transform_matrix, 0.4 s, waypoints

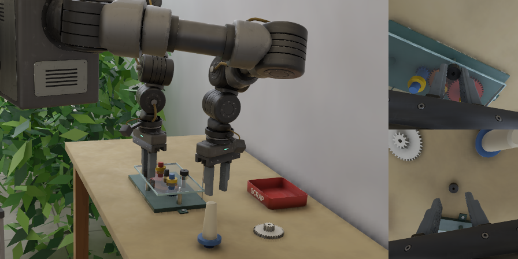R 419 -239 101, 0 0 -100, -99 -16 0, 40. L 382 24 67, 0 0 -100, 3 100 0, 22. Base. Camera -437 -1348 627, 56 79 -26, 82 -56 5
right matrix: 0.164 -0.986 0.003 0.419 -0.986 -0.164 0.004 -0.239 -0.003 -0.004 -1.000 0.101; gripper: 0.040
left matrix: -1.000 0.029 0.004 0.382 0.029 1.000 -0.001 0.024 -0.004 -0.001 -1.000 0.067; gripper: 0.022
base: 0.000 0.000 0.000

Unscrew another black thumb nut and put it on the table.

right matrix: 0.164 -0.986 0.004 0.419 -0.986 -0.164 0.004 -0.239 -0.003 -0.004 -1.000 0.101
left matrix: -0.919 -0.394 0.004 0.382 -0.394 0.919 0.002 0.024 -0.004 0.000 -1.000 0.067; gripper: 0.000
